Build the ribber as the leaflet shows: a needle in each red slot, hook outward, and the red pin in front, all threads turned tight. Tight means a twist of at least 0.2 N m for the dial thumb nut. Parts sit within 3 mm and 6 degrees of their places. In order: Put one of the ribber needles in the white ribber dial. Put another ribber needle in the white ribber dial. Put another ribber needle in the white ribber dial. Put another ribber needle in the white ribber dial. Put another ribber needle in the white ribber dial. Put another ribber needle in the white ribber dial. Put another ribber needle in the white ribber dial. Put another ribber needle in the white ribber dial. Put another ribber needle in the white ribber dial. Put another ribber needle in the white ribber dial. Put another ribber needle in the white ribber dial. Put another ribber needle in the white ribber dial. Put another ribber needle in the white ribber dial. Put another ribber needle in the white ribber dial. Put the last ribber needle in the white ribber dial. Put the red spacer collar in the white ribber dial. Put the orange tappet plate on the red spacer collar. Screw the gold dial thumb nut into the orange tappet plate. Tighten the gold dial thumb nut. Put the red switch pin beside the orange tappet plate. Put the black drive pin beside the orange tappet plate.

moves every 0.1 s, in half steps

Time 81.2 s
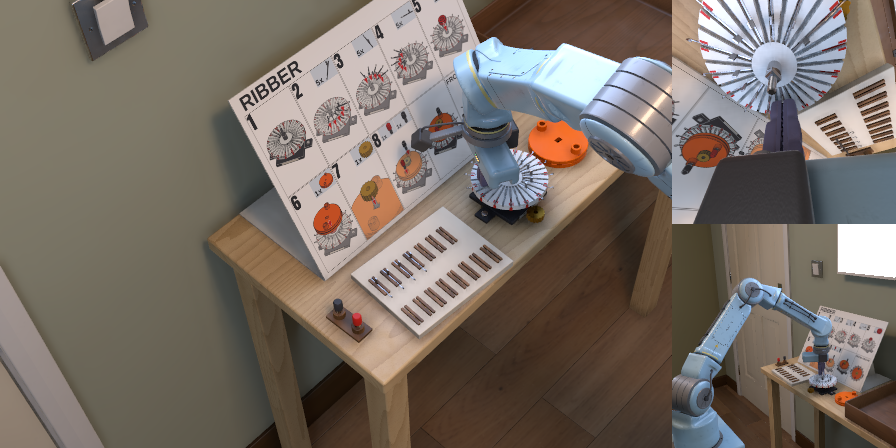C550 R529771493501600499524499403000e558678429

R500500500500500500510
R500500500500500500506
hold
hold
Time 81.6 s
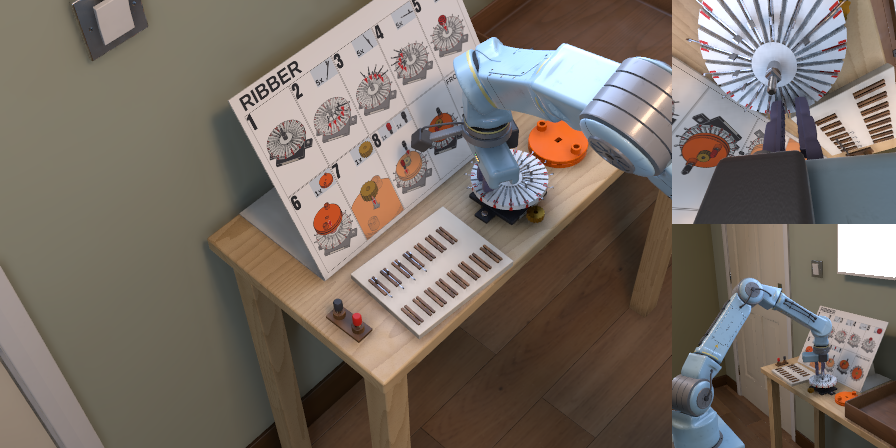C550 R529771493501600499524499403012e558678429

hold
R499492502
R494484501500496500500
R486472492500478500500
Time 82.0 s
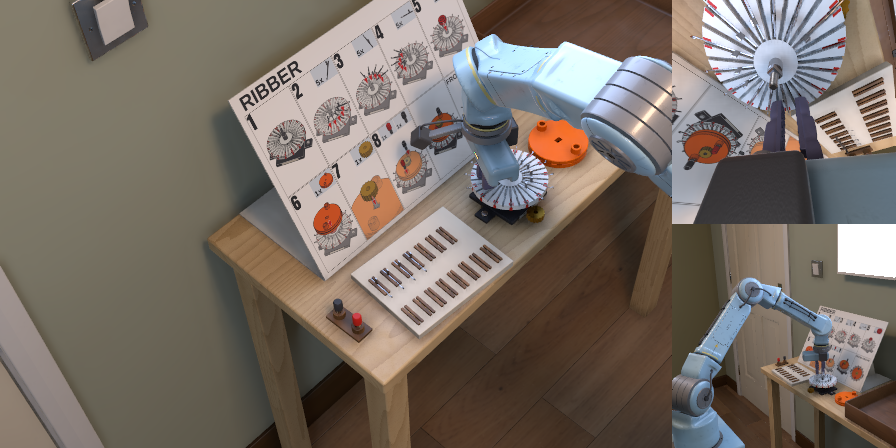C550 R529769493501600499525499403012e559678429

R476466479500454500500
R466474463502430501500
R454488451502414501500
R448496443500406500500
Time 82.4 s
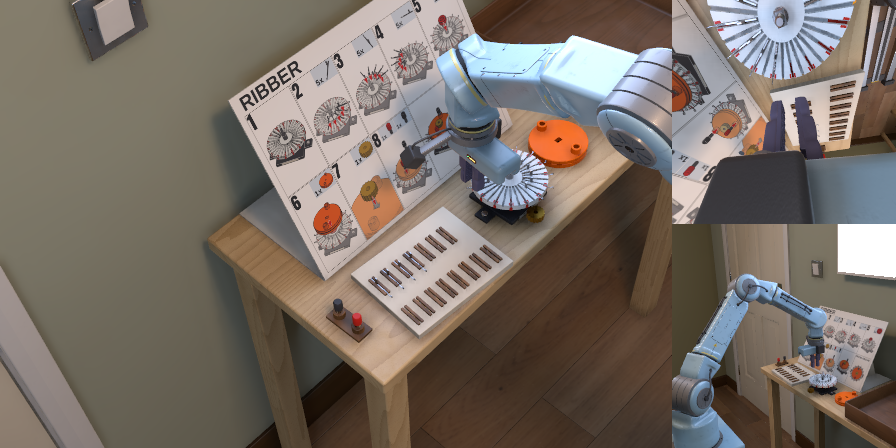C550 R522764486501600500567500426012e562674427

R447498445500406500500
R448500446500408500500
R448502446500408500500
R448502446500406500500
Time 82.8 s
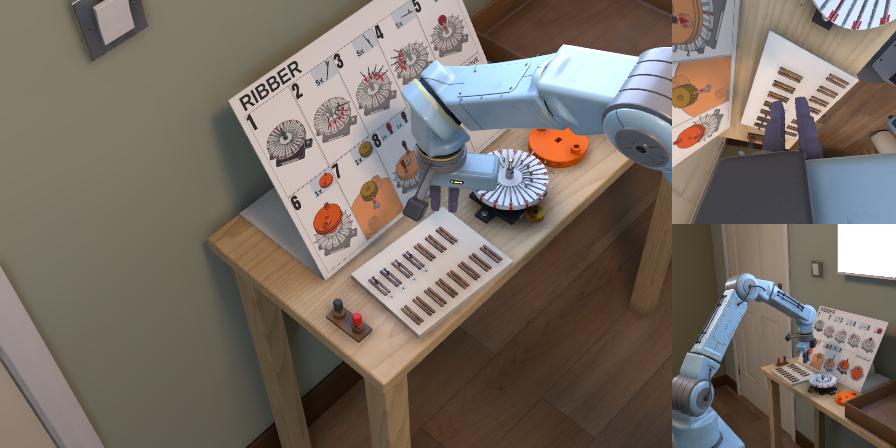C550 R510764474500600500599500487012e562673426

R450506448500406500500
R459526458501408498500
R471546469501412498500
R485550483500440500500
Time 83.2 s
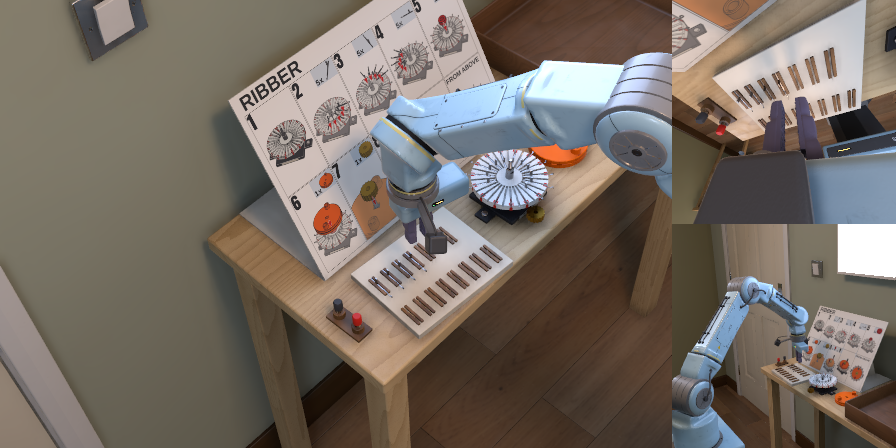C550 R501770465501600500584499554012e560676427

R495540493499472502500
R500524500
hold
hold
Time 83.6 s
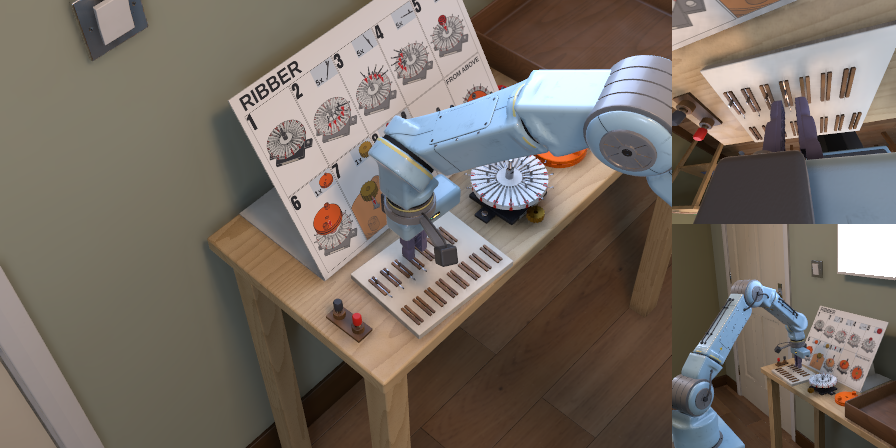C550 R501775464500600500577500564012e559678429

hold
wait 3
R500508500
R502516501501500498500
R503516502
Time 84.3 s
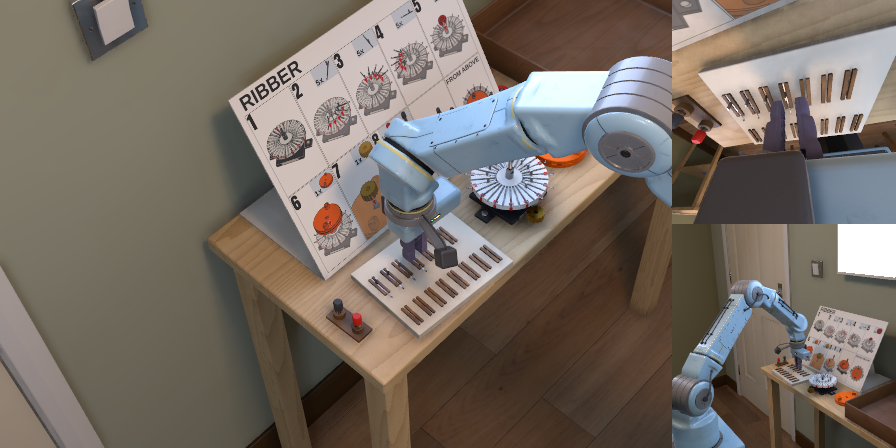C550 R501777464501600500577499564012e558679429

R503510502
hold
hold
R500500500500500500488
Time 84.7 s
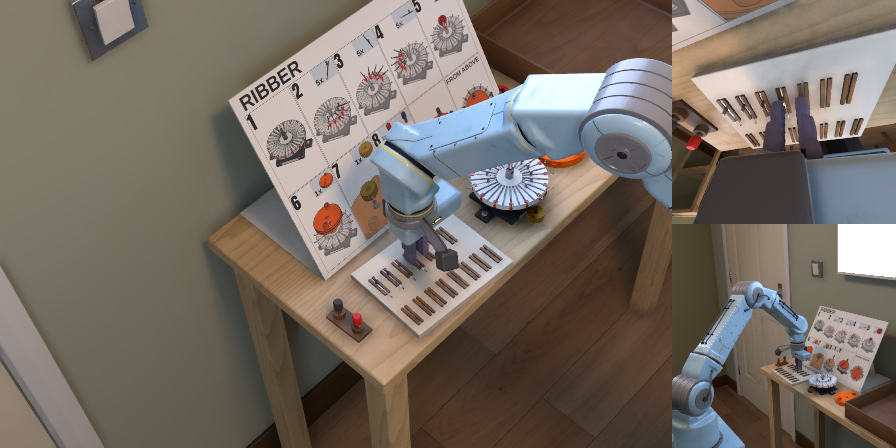C550 R501778465501600500577499564012e558679430

hold
hold
hold
hold
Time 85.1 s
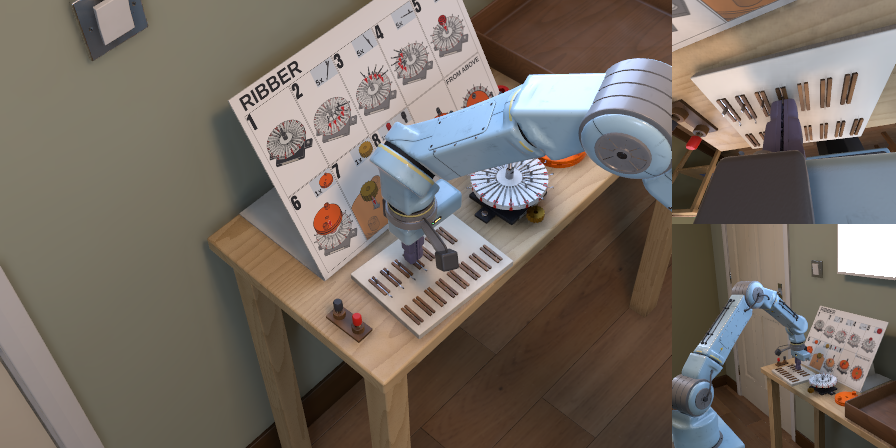C550 R501778465501600500577499564000e558679430

hold
hold
hold
R500470500
R503440502500510500500
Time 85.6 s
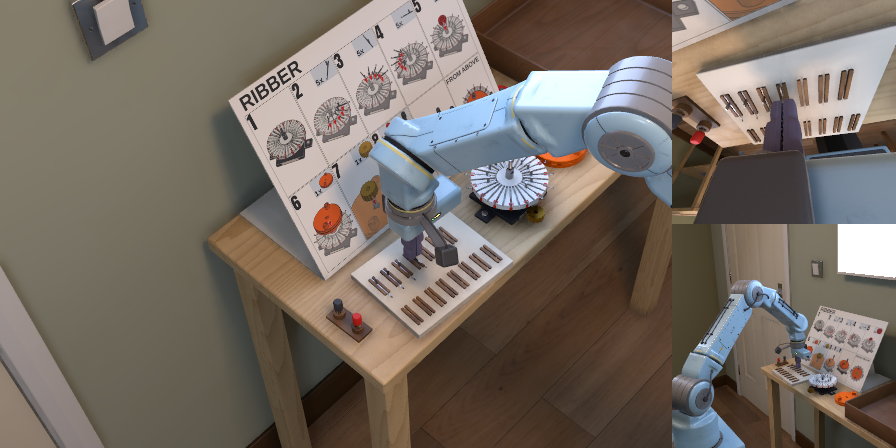C550 R501774465501600500578499563000e559678429

R519428515500544500500
R535438530500580500500
R555464546500598500500
R568486556500602500500
